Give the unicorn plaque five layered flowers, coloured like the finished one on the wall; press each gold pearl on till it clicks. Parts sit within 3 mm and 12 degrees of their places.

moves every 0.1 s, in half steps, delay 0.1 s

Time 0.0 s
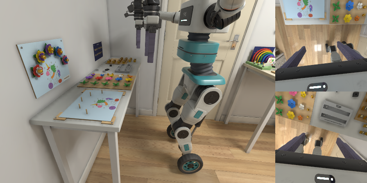C526 R503542511500600500497500600128e529483581 L515541411500600500497500600128e569454362

hold
B500500502
B500500507
B500500515
B500500523
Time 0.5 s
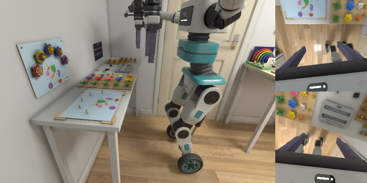C526 R503542509500600500495500600128e527483580 L517541409500600500495500600128e572454361

L501500498 B500500530
B500500537
R499500497 B500500544
B500500550
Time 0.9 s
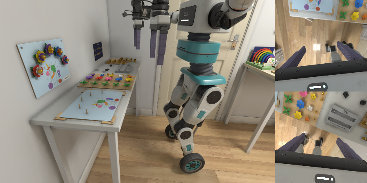C526 R501542499500600500486500599128e520483573 L524541400500600500485500599128e581454358

L501500498 B500500555
B500500560
B500500566
B500500570
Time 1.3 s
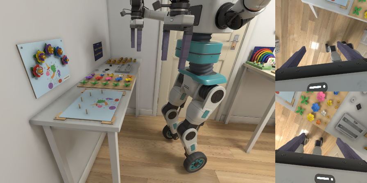C526 R500542476500600500466500594128e502483551 L543541384500600500466500594128e610454355

B500500574
B500500577
B500500579
B500500580
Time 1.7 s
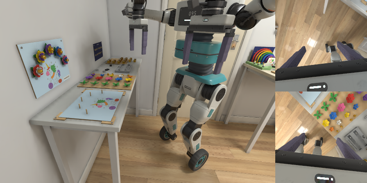C526 R504542451500600500445500583128e489483524 L568541371500600500445500583128e639454358

B500500582
B500500582
B500500582
B500500581
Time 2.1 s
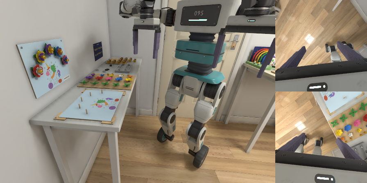C526 R514542428500600500428500569128e483483500 L593541365500600500428500569128e662454366

B500500579
B500500576
B500500573
B500500570
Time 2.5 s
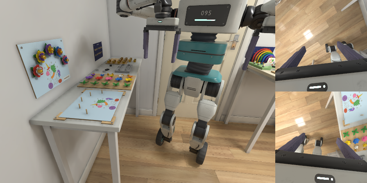C526 R530542407500600500413500550128e483483469 L622541364500600500413500550128e689454383

B500500565
B500500560
B500500555
B500500550
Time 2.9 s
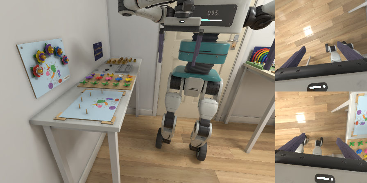C526 R548542391500600500405500530128e490483438 L647541370500600500404500530128e711454405

B500500543
B500500536
B500500529
L498500499 B500500522
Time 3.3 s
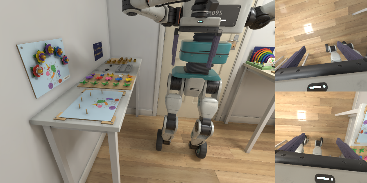C526 R559542385500600500402500519128e496483425 L660541375500600500402500518128e719454417

R499500502 B500500515
R497500501 L498500499 B500500508
B504500502
B513500500
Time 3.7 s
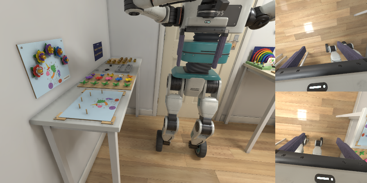C526 R561542383500600500401500516128e497483421 L663541376500600500401500515128e721454420

B525500500
B537500500
B547500500
B555500500
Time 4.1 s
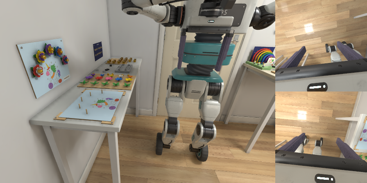C526 R559542368500600500401500516128e495483406 L660541361500600500401500516128e718454405

B560500500
B563500500
B563500500
B559500500
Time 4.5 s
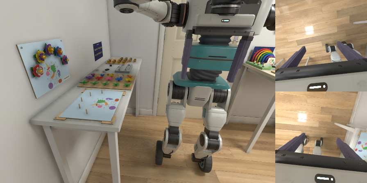C526 R555542344500600500401500516128e492483386 L656541337500600500401500515128e715454385

B553500501
B546500501
B536500500
B525500500
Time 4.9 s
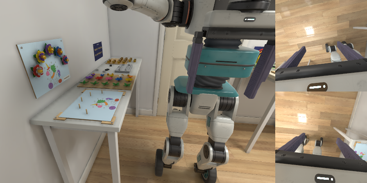C526 R552542321500600500401500516128e488483362 L653541315500600500401500515128e711454361

B512500500
B503500497
B499500489
B499500478
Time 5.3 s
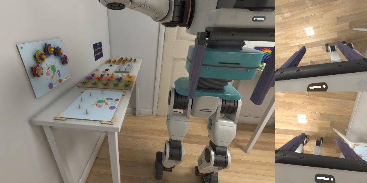C526 R550542318500600500401500517128e486483357 L651541310500600500401500517128e709454352

L497500498 B500500467
R497500501 B500500458
B500500449
B501500441
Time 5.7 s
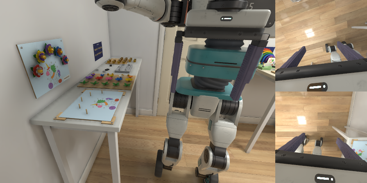C526 R538542325500600500404500529128e479483372 L637541304500600500404500529128e700454339

B501500435
L498500499 B500500429
R499500502 B500500425
L499500502 B500500423
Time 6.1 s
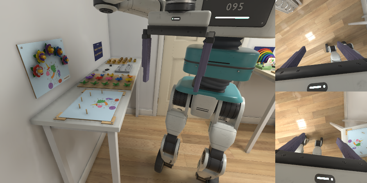C526 R519542340500600500413500549128e472483398 L612541298500600500413500549128e681454319

B500500423
B500500423
B500500425
B500500429
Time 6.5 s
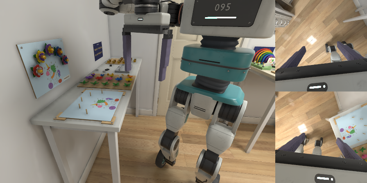C526 R504542361500600500427500568128e472483429 L584541299500600500427500568128e656454303

B500500435
B500500441
B500500449
B500500457
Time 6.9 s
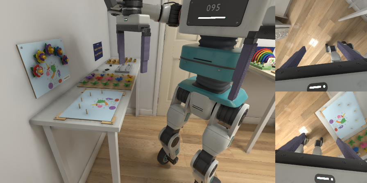C526 R495542380500600500441500580128e476483452 L562541304500600500440500580128e634454294

R501500498 L501500498 B500500467
B500500478
L503500499 B500500488
R501500498 L503500499
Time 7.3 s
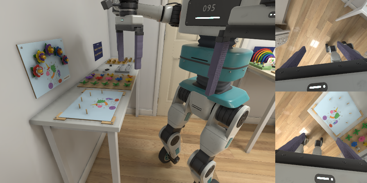C526 R493542388500600500447500585128e479483461 L554541307500600500447500585128e625454292

hold
hold
hold
hold
R500506512500504500460
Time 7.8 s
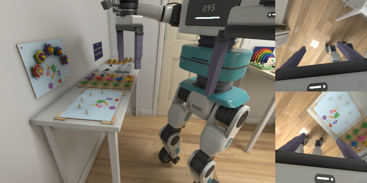C526 R493542388500600500447500585128e479483461 L554541307500600500447500585128e625454292

R496512528500510500460
R493524552500518500460
R491534570500524500500
R490540582500528500460
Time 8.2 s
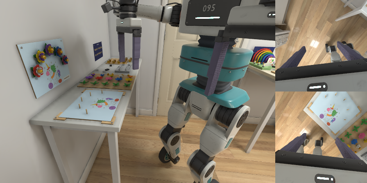C526 R492546396500600500456500590098e480486472 L554541307500600500447500585128e625454292

R491542584500530500460
R491544584500530500477
R491546584501530498500
R490550582501530498500
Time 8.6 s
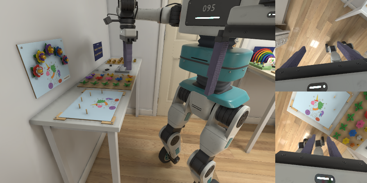C526 R490555414500600499477501597046e486492492 L554541307500600500447500585128e625454292

R491554577502528501500
R491560573502528501500
R492566568500530500500
R493572552500524500500
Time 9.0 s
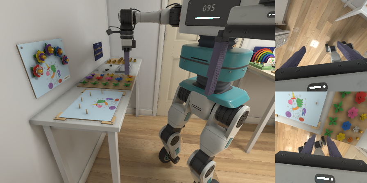C526 R488568431500600500500500600046e495496508 L554541307500600500447500585128e625454292

R496572536500518500500
R498556518
R498538506
R500518500
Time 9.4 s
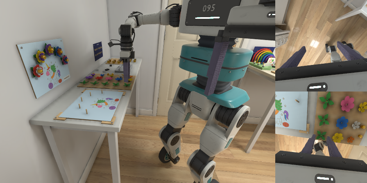C526 R487582438500600499511501599046e498498511 L554541307500600500447500585128e625454292

hold
hold
hold
R500514500
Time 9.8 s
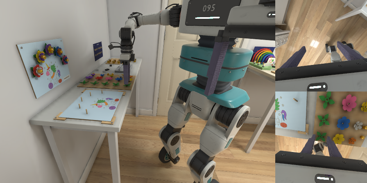C526 R487583438500600499510501599046e498499511 L554541307500600500447500585128e625454292

R500526500e494500491
R500526500
R500516500500502500500
R502510501
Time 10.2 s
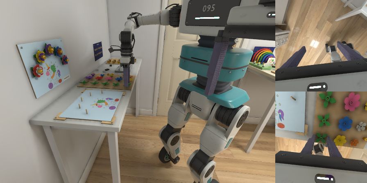C526 R487588438500600500511500599046e497499510 L554541307500600500447500585128e625454292

hold
hold
R500500500500500500491
hold
hold
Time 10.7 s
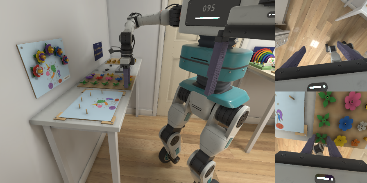C526 R487589438500600500511500599042e496499509 L554541307500600500447500585128e625454292

hold
R500496500
R501482498
R497466493
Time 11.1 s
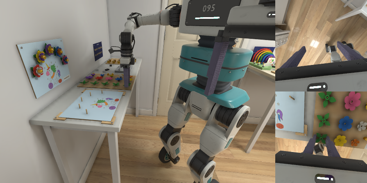C526 R487588438500600500511500599038e496499509 L554541307500600500447500585128e625454292

R484450473
R471444448
R459460424
R451484409
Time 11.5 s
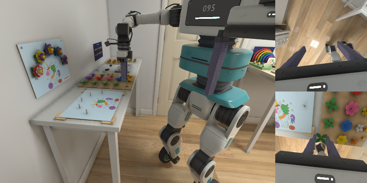C526 R482577427500600500511500599038e490498501 L554541307500600500447500585128e625454292

R450498404
R448500403e460498403
R449500405e469500404
R449498405e477506402
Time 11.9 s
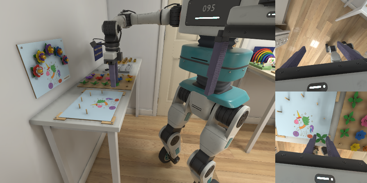C526 R470576406501600500511500599038e481498479 L554541307500600500447500585128e625454292

R449500405e485508402
R446502406e491506399
R447502404e498502396
R447502404e507504393
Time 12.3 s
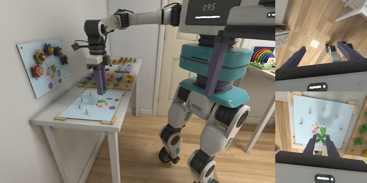C526 R459576385501600500511499599038e479499456 L554541307500600500447500585128e625454292

R450510411
R455520419
R466530445
R482532472
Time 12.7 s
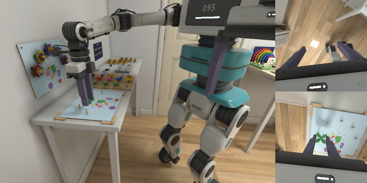C526 R450580368501600500511500599038e484502434 L554541306500600500447500585128e625454292

R491524492
hold
hold
hold
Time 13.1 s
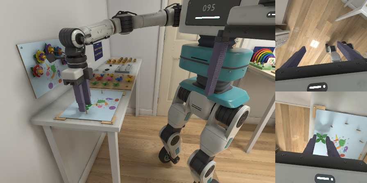C526 R449583367500600500511500599038e485504432 L554541307500600500447500585128e625454292

R500504500
R502508501
R502512501
R499514502
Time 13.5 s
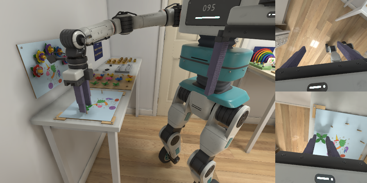C526 R449584367500600500511500599038e485504432 L554541307500600500447500585128e625454292

R500520500500498500500
R500524500
R500522500
R500518500500500500508
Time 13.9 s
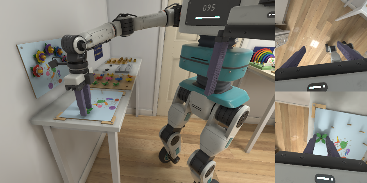C526 R449588367500600500510500599038e486506431 L554541307500600500447500585128e625454292

R500510500
hold
hold
hold
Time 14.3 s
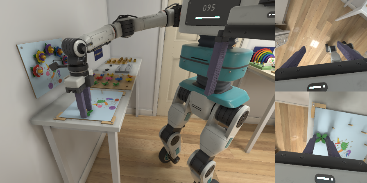C526 R449590367500600500510500599047e486507431 L554541307500600500447500585128e625454292

R500500500
R500498500
R500484500
R501466503
R506446520500498500500
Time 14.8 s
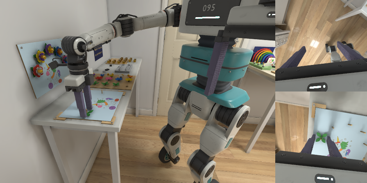C526 R449587367500600500510500599046e485506432 L554541307500600500447500585128e625454292

R512434541500494500500
R519452570500492500500
R525478590500490500500
R528494601501488498500
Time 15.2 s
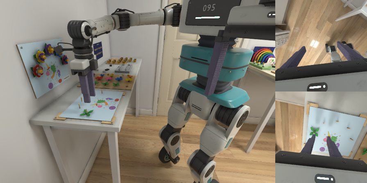C526 R453577378499600499506501600046e481500445 L554541307500600500447500585128e625454292

R528500604501488498500
R531502603501488498500
R531502603502488497500
R531502603502488497500
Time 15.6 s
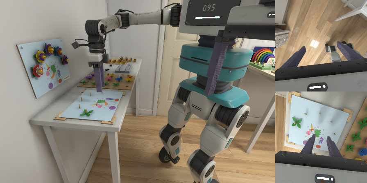C526 R460576404499600499495501600046e481499476 L554541307500600500447500585128e625454292

R530504605501488498500
R528502604501488498500
R529504602501488498500
R528512597501488498500
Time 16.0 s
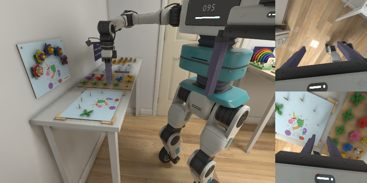C526 R466577426499600499486501599046e489498498 L554541307500600500447500585128e625454292

R525522587501490498500
R517530559501494498500
R509530527
R502520508
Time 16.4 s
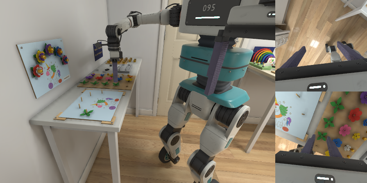C526 R470582440500600499481501598046e496498509 L554541307500600500447500585128e625454292

hold
hold
hold
R501514498
R501526498
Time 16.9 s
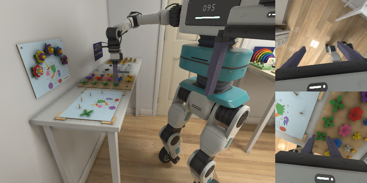C526 R470583440500600499481501598046e496498508 L554541307500600500447500585128e625454292

R500526500
R499518502
R500510500
hold
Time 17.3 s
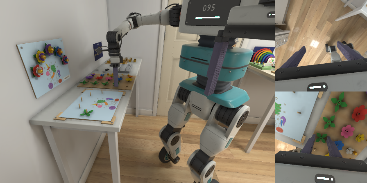C526 R470588440500600500481500598046e495500508 L554541307500600500447500585128e625454292

hold
R500498500500500500490
hold
hold
hold
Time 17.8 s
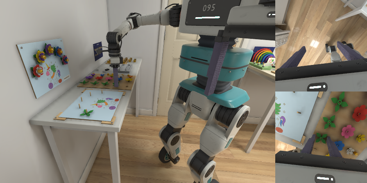C526 R470588440500600500481501598039e495500508 L554541307500600500447500585128e625454292

R500498500
R498484499
R496466495
R485452471500506500500e484488480
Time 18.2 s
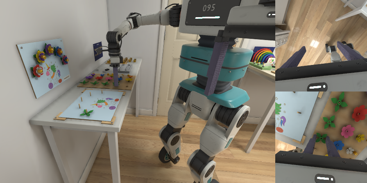C526 R470587439500600499481501598038e495499508 L554541307500600500447500585128e625454292

R470446443502510501500e465486451
R458464421503512499500
R452486408501512498500
R450498404500512500500
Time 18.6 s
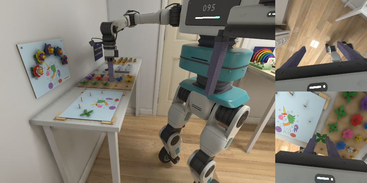C526 R464577428500600500488500599038e489497498 L554541307500600500447500585128e625454292

R451500402499514502500
R451500402499514502500
R448500403499514502500
R448500403499512502500
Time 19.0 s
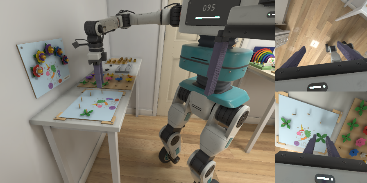C526 R452577404501600500499500600038e480500470 L554541307500600500447500585128e625454292

R449502405499512502500
R450508408498512503500
R454518416498512503500
R469526442
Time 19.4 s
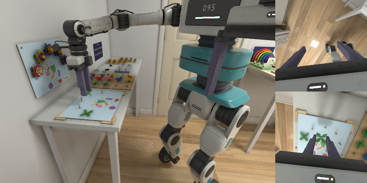C526 R441578384501600500509500600038e481502443 L554541307500600500447500585128e625454292

R482532469
R490524489
hold
hold
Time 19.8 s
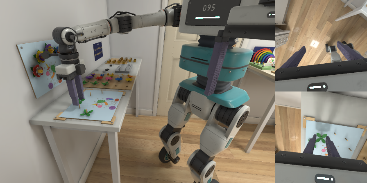C526 R438583377501600500510500599038e484504436 L554541307500600500447500585128e625454292

hold
R499504502
R499508502
R499512502
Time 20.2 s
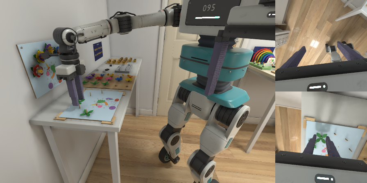C526 R438583377500600499510501599038e484504436 L554541307500600500447500585128e625454292

R500514500
R500518500
R500524500
R498524499
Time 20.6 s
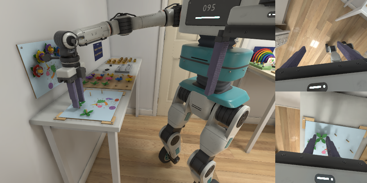C526 R438586378500600500510500599038e484506436 L554541307500600500447500585128e625454292

R498518499500500500507
R500510500
hold
hold
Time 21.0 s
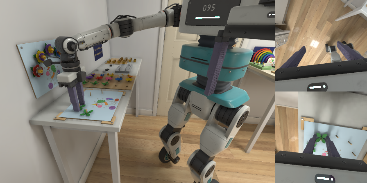C526 R438590377500600500510500599045e485508434 L554541307500600500447500585128e625454292

R500496500
R500482500
R501466503
R505448522500494500500
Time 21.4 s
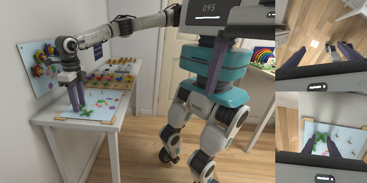C526 R438588378500600500510500599045e484506436 L554541307500600500447500585128e625454292

R511438545500486500500
R518454576500480500500
R524480596501474498500
R526496604501472498500e495488615
